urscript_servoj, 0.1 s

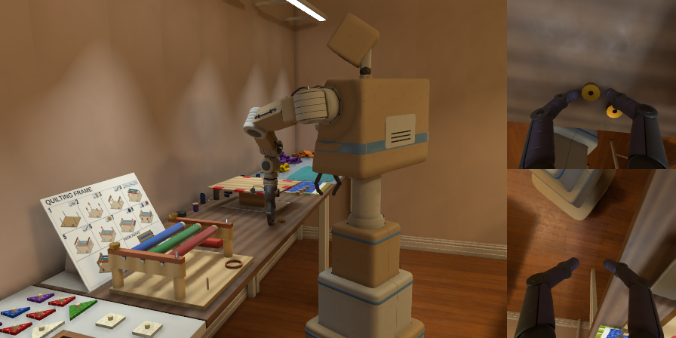R joints 90 25 -115 109 -66 -9 137, 331 -201 98, 0 0 -100, 81 58 0, 37, tips 0 -27 146, 0 26 146. L joints 81 -5 -125 64 -55 6 -71, 397 90 23, 0 0 -100, 58 -82 0, 40, tips 0 29 146, 0 -28 146. Torso joints 588. Base. Camera -791 1254 548, 73 -66 -18, -67 -74 -3
servoj([1.5732, 0.4291, -2.0114, 1.9039, -1.1521, -0.1494, 2.3922]) # right
rq_move(181) # right
set_thumb([0.000, -0.027, 0.146]) # right
set_index([0.000, 0.026, 0.146]) # right
servoj([1.4203, -0.0855, -2.1878, 1.1211, -0.9588, 0.1030, -1.2394]) # left
rq_move(175) # left
set_thumb([0.000, 0.029, 0.146]) # left
set_index([0.000, -0.028, 0.146]) # left
set_torso([0.588])
set_base([0.000, 0.000, 0.0000])

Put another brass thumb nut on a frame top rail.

servoj([1.4066, -0.0811, -2.1932, 1.1147, -0.9421, 0.0945, -1.2493]) # left
